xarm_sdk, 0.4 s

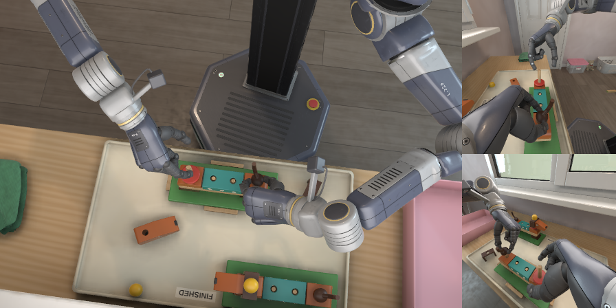R 434 -63 190, -25 52 -82, 91 42 0, 35, tips 15 12 124, 15 81 125, 6 44 74, -10 40 66, -22 39 59. L 423 88 145, -51 -26 -82, -45 89 0, 12, tips 15 -27 124, 15 -64 126, 7 -45 63, -10 -43 56, -22 -42 51. Base. Camera 645 103 1053, -27 -9 -96, -33 94 0
right.set_servo_cartesian([433.7, -62.5, 190.5, -179.7, -35.2, 114.9])
right.set_gripper_position(313)
right.move_thumb(14.9, 12.0, 124.2)
right.move_index(14.8, 81.1, 125.5)
right.move_middle(6.2, 43.7, 74.1)
right.move_ring(-10.0, 40.2, 66.1)
right.move_little(-21.5, 38.5, 59.1)
left.set_servo_cartesian([423.5, 88.3, 144.7, 179.9, -35.0, -153.1])
left.set_gripper_position(107)
left.move_thumb(15.1, -27.2, 124.1)
left.move_index(15.0, -63.9, 125.5)
left.move_middle(6.9, -44.7, 63.0)
left.move_ring(-10.1, -43.3, 55.6)
left.move_little(-22.0, -41.8, 50.5)
base.move(0.0, 0.0, 0.0)

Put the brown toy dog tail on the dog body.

right.set_servo_cartesian([433.6, -62.6, 190.5, -179.7, -35.2, 114.9])
right.set_gripper_position(315)
right.move_thumb(15.1, 11.7, 124.2)
right.move_index(14.8, 81.3, 125.5)
right.move_middle(6.2, 43.7, 73.5)
right.move_ring(-10.1, 40.1, 66.0)
right.move_little(-21.3, 38.6, 59.2)
left.set_servo_cartesian([424.4, 86.7, 141.2, 180.2, -36.3, -153.0])
left.set_gripper_position(0)
left.move_thumb(16.1, -41.5, 120.4)
left.move_index(17.2, -49.8, 121.4)
left.move_middle(6.9, -44.8, 63.1)
left.move_ring(-10.4, -42.8, 55.8)
left.move_little(-21.3, -40.9, 51.1)
